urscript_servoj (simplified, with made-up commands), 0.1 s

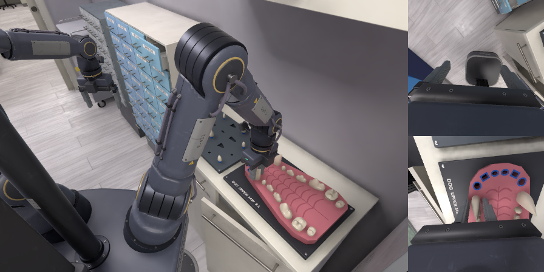R joints 0 6 -48 121 -14 41 -80, 259 -447 835, 0 -1 -100, 67 -74 0, 28. L joints -22 24 -5 93 -18 70 25, 457 133 955, 0 0 -100, 0 -100 0, 110. Torso joints 427. Base. Camera -257 -352 1454, 74 11 -66, 11 -99 -4
right: servoj([0.0080, 0.1095, -0.8364, 2.1035, -0.2400, 0.7125, -1.4045])
right: rq_move(189)
left: servoj([-0.3842, 0.4249, -0.0827, 1.6233, -0.3186, 1.2207, 0.4353])
left: rq_move(0)
set_torso([0.427])
set_base([0.000, 0.000, 0.0000])

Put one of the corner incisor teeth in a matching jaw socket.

right: servoj([-0.0738, 0.0369, -0.8071, 2.0724, -0.3235, 0.8278, -1.2718])
set_base([0.000, 0.000, 0.0002])
